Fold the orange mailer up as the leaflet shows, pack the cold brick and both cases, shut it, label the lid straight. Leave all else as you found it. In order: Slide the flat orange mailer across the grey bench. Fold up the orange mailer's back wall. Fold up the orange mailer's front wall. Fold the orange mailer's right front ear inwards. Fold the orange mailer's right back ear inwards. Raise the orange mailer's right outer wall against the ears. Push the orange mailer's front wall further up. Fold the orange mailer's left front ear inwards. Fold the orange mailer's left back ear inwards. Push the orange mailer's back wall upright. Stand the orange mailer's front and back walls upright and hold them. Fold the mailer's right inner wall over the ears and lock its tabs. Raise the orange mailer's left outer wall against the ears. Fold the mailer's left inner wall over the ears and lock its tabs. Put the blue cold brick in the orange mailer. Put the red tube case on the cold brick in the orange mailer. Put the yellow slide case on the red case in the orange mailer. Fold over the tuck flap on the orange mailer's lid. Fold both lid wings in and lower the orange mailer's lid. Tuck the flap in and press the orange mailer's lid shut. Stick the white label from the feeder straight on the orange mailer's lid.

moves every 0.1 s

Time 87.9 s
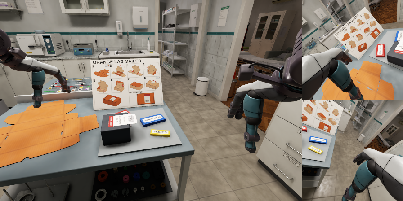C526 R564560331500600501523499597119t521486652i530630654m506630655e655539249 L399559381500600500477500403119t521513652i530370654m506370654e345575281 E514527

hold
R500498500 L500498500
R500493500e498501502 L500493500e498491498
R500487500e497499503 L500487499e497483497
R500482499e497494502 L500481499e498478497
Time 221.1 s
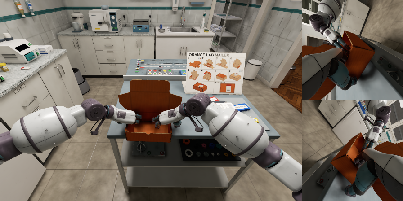C538 R522644381503591541400502503081t521507653i530609654m505608654e623614283 L471644389510578561401506510018t522461651i529421653m506425653e360591283 E500538

L496501501t503478493
hold
Lm501513495
L498501501499500500500
L498501501499500499500
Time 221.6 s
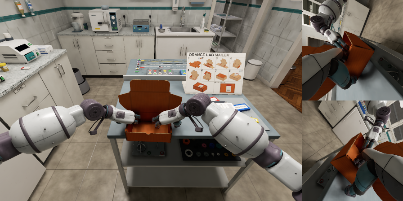C538 R522644381503591541400502503081t521507653i530609654m505608654e623614283 L471644389512578561401507511010t522458651i530427653m506429653e360591283 E500538

Ri502496501 L498501501t503477492i500513496m501512496
L498501501500500499500
L498501501500501499500t503477492m501513496
hold
Lt503478492i499510497m500513495
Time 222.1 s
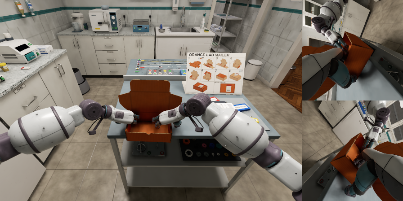C538 R522644381503591541400502503080t521507653i530608655m505608654e623614283 L470644389514578561401508512004t522456651i529431652m505432654e360591282 E500538

hold
Lt503476491i500511496m501514494
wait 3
R498508511 L496502511
R494507521500499497500i503497500 L492502520499498500500
R492507527500498497500i502497500 L490502525
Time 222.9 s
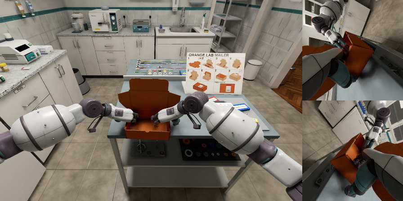C538 R520644386502591541400502501080t521507653i531608655m505608654e620614286 L468644394513578561401508511003t522456651i530432652m506432654e361591284 E500538

R492506528 L490502526500498500500
R492506527500499496500 L489502525500498500500
R492505526500499497500 L490501524500498500500e506498509
R492505526500499497500i500497500 L490501524500498500500
R493504525 L490502523500498500500t503476491i499510496m501515493
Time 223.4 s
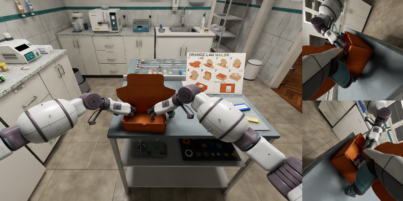C538 R516643398502592540400503499080t521507653i531608655m505608654e611612295 L464644404512578561401508509003t522456651i530432652m506432654e365591288 E500538

R496504517 L493502515
R499504507501500498500
Ri500497500 L499502502
hold
Ri500497501 L499502501501499500500
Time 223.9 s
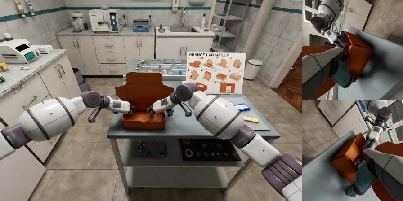C538 R515643402503591541400504499080t521507653i530608654m505608654e608611298 L463644408512578561401508509003t522455651i530431653m508432654e366592289 E500538

L500503499507498501500t503478492i499509497
L500503497515497502500
L501504496518496502500t503479492i500507497
L501504496518497502500
Ri501497500 L502506497513498501500t502480493m499515492
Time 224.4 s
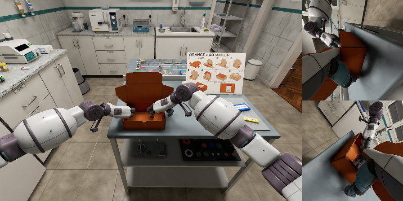C538 R515643402503591541400503499080t521507653i529607655m505608654e608611298 L463644407506560580400503505004t523456652i530431652m508432655e362594283 E500538

L501508499508499501500
L501512499505500501500
Ri501498500 L501516500505500500500
L500520500i499510497m501511495
L500523500t502480493
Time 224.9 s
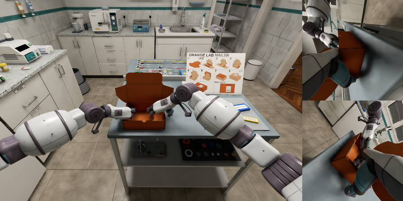C538 R515644402503591541400504499080t521507653i529608655m505608654e608611298 L463645407505560580400503504004t521456652i529432653m506432655e362596283 E500538

L500523500i500510496
hold
Ri502498500
hold
Ri502499500
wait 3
Ri502499500 L500523500
L500524500
hold
hold
L500524501
hold
hold
L500516501t502490497i500505498m500506497
L500509500t499500500i500501500m500501500
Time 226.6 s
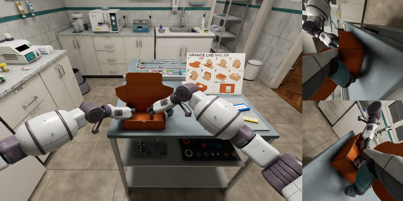C538 R515644402503591541400504499080t521507653i530608654m505608654e608611299 L463645407505561579400503504004t519456652i530432653m506432656e362596283 E500538

L500504501t500501500i500499500m500499500
R501502502i501499501 L500500501
R501493502 L500499500506500500500t500500499i500499500m500499500
R501482501i500499501 L500499500504500500500i500499500m500499500
R502473498500500500500i499500500 L500496498500500500500t500504500i500495500m500495499
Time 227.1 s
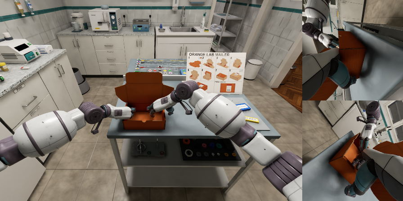C538 R515639401503591541400504499080t521507653i531607655m505608654e608609298 L463643406505558581400502504008t519459651i530430653m506430656e362596281 E500538

R504472493500500501500 L500491496497501500500t501510501i500489501m500488499e496490503
R508471488500501503500i499501499 L501484491494501499500t502513502i500486502m500485499e493485503
R511470485500501504500 L501478488493502499500t502509501i500489501
R512469484499501504500 L501473484492502498500t501503501
R510472485499500504500 L501471482491503498500
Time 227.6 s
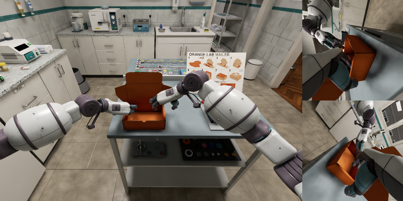C538 R519623395500591541400499500080t521507653i530608654m505608654e616605296 L463633401507566575400504506036t521471653i530414654m506414655e358589281 E500538

R505483491 L500471482491503498500t500499500
R502496497 L501472484492503498500
L500484490494501499500
L500494497
hold
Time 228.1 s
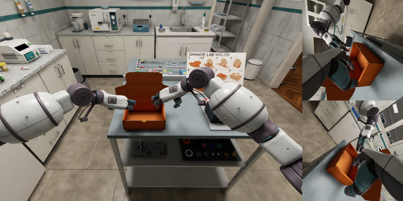C538 R521618393497591541400497500080t521507653i530608654m505608654e618604295 L464623394511574567401507508036t521470653i530414654m506414655e355583281 E500538

hold
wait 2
L500502499
R500502500 L500503499
hold
hold
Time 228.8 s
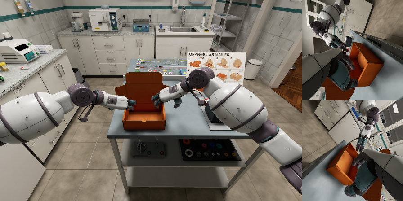C538 R521618393497591541400497500080t521507653i530608654m505608654e618604295 L464623394511574567401507508036t521470653i530414654m506414655e355583281 E500538

hold
R500501499 L500501499
R500501497 L501501497 B502500500
R501501495 L501501495 B505501500
R501501493 L501501494 B507501500
R501502492 L501501492 B509501500
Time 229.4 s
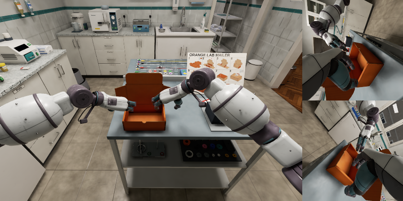C538 R521619391497591541400497500080t521507653i530608654m505608654e619605294 L464623392511574567401507508036t521470653i530414654m506414655e355583280 E500538

R501501490 L502501489 B511501500
R503501488 L502500488 B512502500
R502501486 L502501487 B513502500
R502500485 L502500485 B515502500
R502500484 L502501484 B516502500
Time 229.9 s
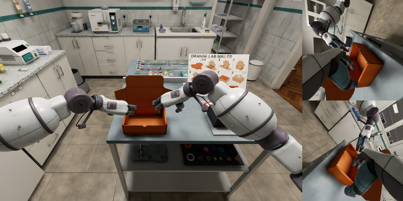C538 R522618384497591541400497500080t521507653i530608654m505608654e623606289 L465623384511574567401507508036t521470653i530414654m506414655e352583276 E500538

R503502485 L502501485 B516503500
R502502485 L502501485e494495493 B516503500
R501499485 L502500485 B515502500
R502500485 L502500485 B514502500
R503501485 L502501485 B513502500
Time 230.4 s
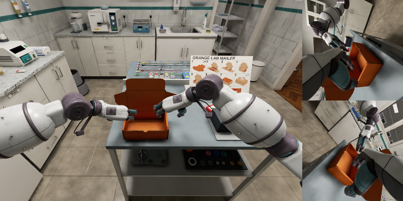C538 R524619375497591541400497500080t521507653i530608654m505608654e627606284 L466623376511574567401507508036t521470653i530414654m506414655e349582272 E500538

R502500488 L502499487 B513502500
R501499490 L501500490 B511501500
R501501492 L501501492 B509501500
R501501493 L501501493 B506501500
R501500495 L501500495 B504501500
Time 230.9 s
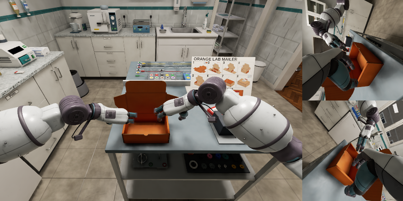C538 R524619371497591541400497500080t521507653i530608654m505608654e630606282 L467624372511574566401507508036t521470653i530414654m506414655e348581270 E500538

L501499497
R500499499
hold
hold
hold
R521498501490507501500i500501500m500501500 L494492498491496491500t500502500i500499500m500498500
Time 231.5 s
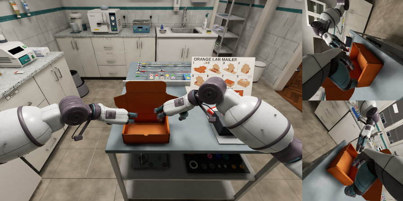C538 R524619370497591541400497500080t521507653i530608654m505608654e630606282 L467623371511574567401507508036t521470653i530414654m506414655e348581270 E500538

R543495503481514502500t500498500i500502500m500502500 L488484495483492481500i500498500
R556494505480518502500 L485480495479491477500t500502500
R558497507484519502500 L486482494478491477500
R560499511489519501500 L486482495479491477500
R562499515493520501500 L486483496479491477500
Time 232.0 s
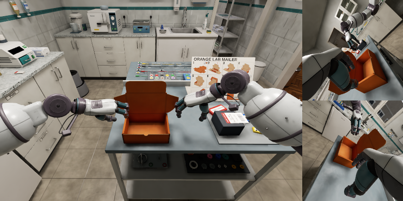C538 R551617373501599513405497531084t521506653i530610654m505610654e640599276 L461614367533585541411543484040t521472653i530412654m506412655e342578262 E500538

R563500516496520500500 L486483500479490476500
R564500517499520499500 L487482504479490476500
R564500518500520499500 L488482511480490476500
R564500518500520499500 L489481518482490475500e503514495
R564501518500520499500 L491481527483489474500e507517501
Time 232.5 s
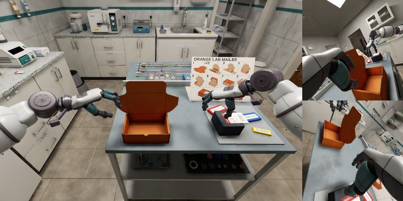C538 R585617381504600508422499563084t521506653i530610654m505610654e650592265 L456604370563575520441564451040t521472653i530412654m506412655e342582256 E500538

R563501518500520498500 L493480533483488474500e511521506
R563500519501520498500 L495480537483488474500e516528509
R563500518501520499500 L495481536485489476500e519534508
R563500518500520499500 L497488523490492484500e515525505
R563501518500520499500 L499496509
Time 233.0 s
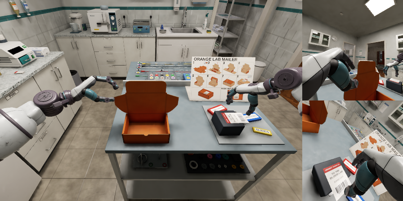C538 R619617390508600505451500587084t521506653i530610654m505610654e655587259 L454594386586549517479563425040t521472653i530412654m506412655e349595260 E500538

R561502518501519498500
R557508516500518498500
R545515513500514498500
R531524509501510499500
R515534505501505499500e498508497
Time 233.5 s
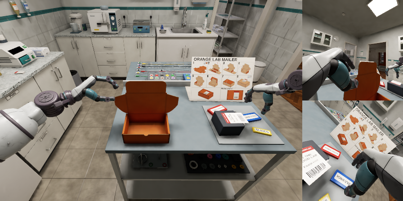C538 R646623398509600502477500597084t521506653i530610654m505610654e655587261 L454594387586548518480563425040t521472653i530412654m506412655e349595260 E500538

R504539502e497510497
R499535500
R499528500500500499500
R499515500
hold
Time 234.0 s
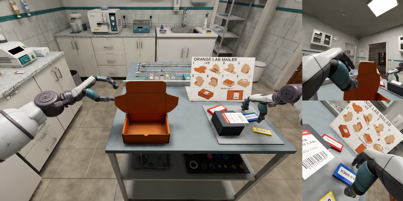C538 R647639398510599502479500598084t521506653i530610654m505610654e653591260 L454593386586548518480563425040t521472653i530412654m506412655e349595260 E500538

hold
hold
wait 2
L500499500
hold
L500499500
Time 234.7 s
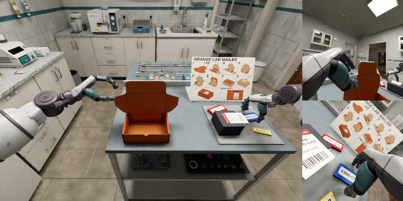C538 R647639398510599502479500598084t521506653i530610654m505610654e653591260 L454593386586548518481563425040t521472653i530412654m506412655e349595260 E500538

hold
hold
R500508501t500504500i500495500m500496500
R500515501i500497500m500499500
R499517500t500512500i500492500m500496499
R500513500t500502500i500499500m500498500
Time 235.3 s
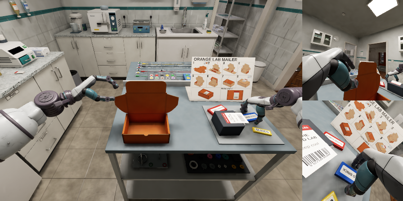C538 R647643399510599502479500598075t521511653i530605654m506607654e652593260 L454593387586548518480563425040t521472653i530412654m506412655e349595260 E500538

R501508500t500506500i500495500m500497500
Rt500497500i500501500m500499500
Rt500496500
Rt500495500i500501501
R501506500t500500501i500498500m500498500
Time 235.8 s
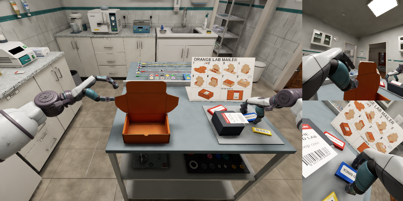C538 R647643399510599503479499598071t521513653i530604654m506605654e653594260 L454593387586548518481563425040t521472653i530412654m506412655e349595260 E500538

R501503499t500504500i500494500m500495500
R501499500t500505500i500495500
Rm500495500
R500499500t500504500i500495500m500495500
Ri500495500
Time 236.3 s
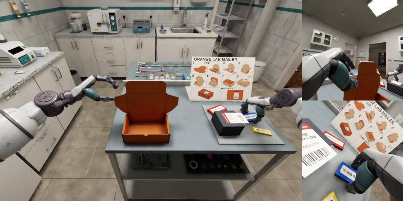C538 R647643399510599502479500598063t521516653i530601654m506599654e652593260 L454593386586548518480563425040t521472653i530412654m506412655e349595260 E500538

Rt500504500i500495500m500495500
Rt500504500i500495500m500496500
Rt500499500i500495500m500501500
Rt500501500i501500500m501500500
Rt500508499i500498500m500498500
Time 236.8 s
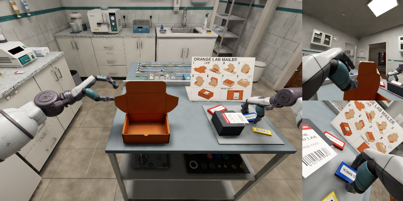C538 R647643399510599502479500598056t521518653i530594655m506595654e652593260 L454593387586548518480563425040t521472653i530412654m506412655e349595260 E500538

Rt501515498i500494499m500495499
Rt501517498i499490499m500494499
R500499500
R500495500t501517498i500488499m500493499
R500490500i500489498
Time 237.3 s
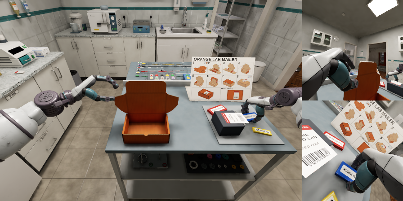C538 R647642399510599502479500598053t522521653i530594655m506594654e653593260 L454593387586548518480563425040t521472653i530412654m506412655e349595260 E500538

R500482500
R500474500 L500500500
R500463500
R499455500
R495454499500498500500
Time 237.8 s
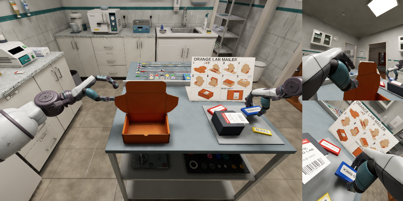C538 R647627399510599502479500598053t522521653i530594654m506594655e655588261 L454593387586548518480563425040t521472653i530412654m506412655e349595260 E500538

R489460497500496500500
R478470493500493500500
R466479490500489501500
R454490487500485501500e502498497
R445498484500482501500e501501498
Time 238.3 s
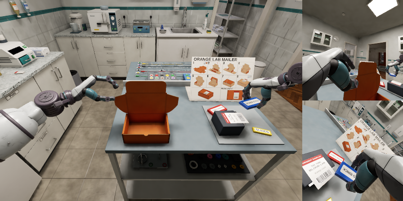C538 R636612395510599504466499594053t522521653i530594654m506594655e656584261 L454593387586548518480563425040t521472653i530412654m506412655e349595260 E500538

R441502482499480501500
R440503482499480501500
R440503483500480501500
R440505483500480501500
R440505482499480501500
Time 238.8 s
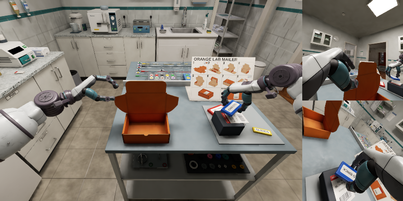C538 R602613385508599508433499574053t522521653i530594654m506594655e654588262 L454593387586548518480563425040t521472653i530412654m506412655e349595260 E500538

R440504482499481501500
R440503483500481501500
R440503483500480502500
R440503483500480502500
R440503483499481501500
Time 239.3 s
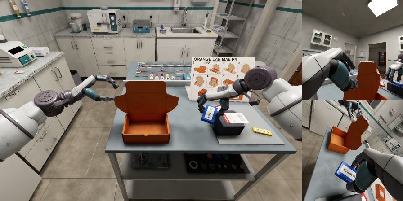C538 R570615376503599510411498546053t522521653i530594654m506594655e646595269 L454593387586548518480563425040t521472653i530412654m506412655e349595260 E500538

R440503486499482500500e478511525
R441503488500483500500
R442503492500485501500
R442504495499488501500
R442503499499490500500
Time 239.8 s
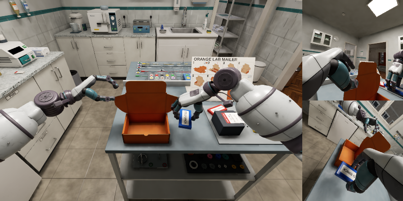C538 R542617371501599511402499520053t522521653i530594654m506594655e632601284 L454593387586548518480563425040t521472653i530412654m506412655e349595260 E500538

R443503501500492500500
R443502503500493500500
R443503504500493500500
R445505505500494500500
R449508504501494500500
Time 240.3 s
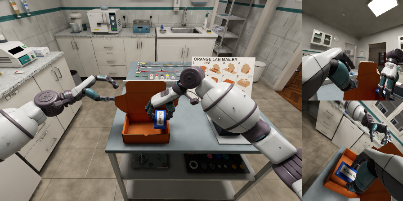C538 R509619372500600510400500505053t522521653i530594654m506594655e612605299 L454593387586548518480563425040t521472653i530412654m506412655e349595260 E500538

R459514503501495500500
R470522503501497500500
R483532502t500517497
R493539502500499500500
R499538501
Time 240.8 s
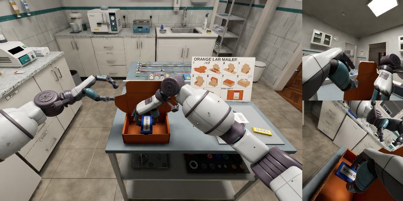C538 R495630374500599510400500500053t521521653i530594654m506594655e601611302 L454593387586548518480563425040t521472653i530412654m506412655e349595260 E500538

R500534501
R500526500
R500518499
R501508500
hold
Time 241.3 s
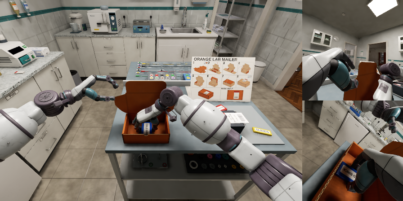C538 R494644374500599510400500499053t521521653i530593654m506594654e600615299 L454593387586548518480563425040t521472653i530412654m506412655e349595260 E500538

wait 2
Rt501513498i500492499m501495499
Rt500504500i500497500m500498500
Rt500499500i500501500m500501500
hold
R501503500i500501500m500501500
Rt500499500i500502500m500501500
Rt500497500i500504500m500503500
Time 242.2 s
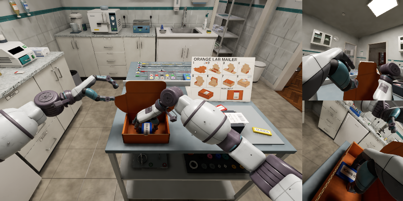C538 R494644374500599510400500499057t521518653i530595654m506596655e600616299 L454593387586548518480563425040t521472653i530412654m506412655e349595260 E500538

Rt500494500i500508500m500507500
Rt500492500i500513500m500509500
Rt500491500i500517500m500510500
Ri501516500
Rt501497500i501512500
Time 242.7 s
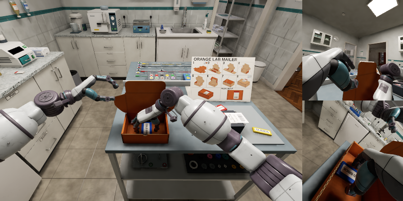C538 R494645374499599510400500499078t521509653i529608654m506607655e600616298 L454593387586548518480563425040t521472653i530412654m506412655e349595260 E500538

hold
Ri500503500
R500501500i500499500
R500495499t501501500i500501500
R500487498t501505501i500496501m500498500e504493504
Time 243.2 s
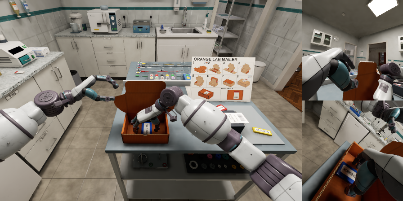C538 R494643374500599510400500499084t522508653i530616654m506609655e600615298 L454593386586548518480563425040t521472653i530412654m506412655e349595260 E500538

R500471498t500509500i500493501m500497500
R502460497t500508500i500493501
R509458496500501500500t499496500i500500499m500502500
R519465495500502500500i500499499
R534474496500504501500t500493500
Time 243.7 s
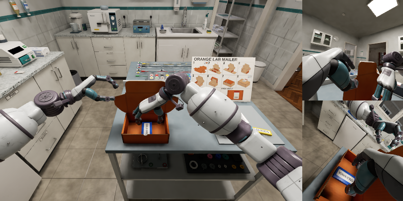C538 R500625372500599511400500501080t521509654i530610654m506609655e605608302 L454593386586548518481563425040t521472653i530412654m506412655e349595260 E500538

R546481496499505501500
R556488496499506501500
R560490497500507501500
R561492501500508500500
R560493505499510500500
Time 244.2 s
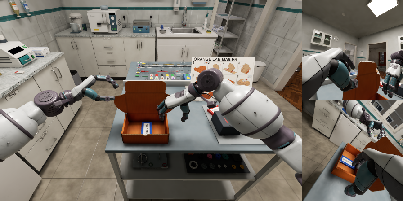C538 R530618371500599511401498514081t521507654i530609654m506609655e625604289 L454593386586548518481563425040t521472653i530412654m506412655e349595260 E500538

R558494511499512500500
R557496517499514500500
R555496524500517499500
R553498530500520499500
R551499534500521499500e513488493
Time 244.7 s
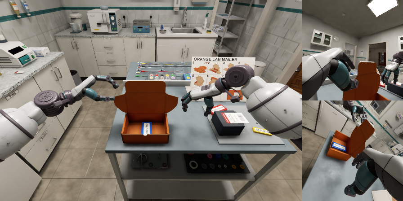C538 R560616383503600509410498543081t521507654i530609654m506609655e638598279 L454593387586548518481563425040t521472653i530412654m506412655e349595260 E500538

R551499536500522499500
R551498537500522499500
R550499537500523499500
R551499538501523498500
R551499537501522498500
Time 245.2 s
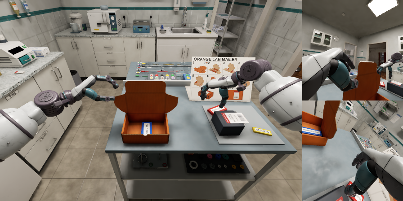C538 R587615402507600506435500576081t521507654i530609654m506609655e641594280 L454593387586548518481563425040t521472653i530412654m506412655e349595260 E500538

R548502535501521499500
R543507532501520499500
R532517525501515498500
R521525516501509498500
R509533508501505499500
